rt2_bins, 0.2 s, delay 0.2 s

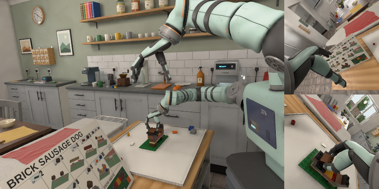R 488 -324 960, 3 1 -100, 90 -43 2, 27, tips 13 18 104, 20 58 105, 5 58 105. L 486 108 1299, 0 0 -100, -100 0 0, 81, tips 13 10 103, 18 -89 104, 3 -90 105. Base. Camera 494 699 1385, 4 -97 -22, -100 -3 -6

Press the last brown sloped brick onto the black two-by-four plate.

0 128 128 137 128 128 128 149 128 125 128 128 130 128 128 130 128 128 128 128 128 128 128 0 128 128 128 128 128 128 128 128 128 128 128 128
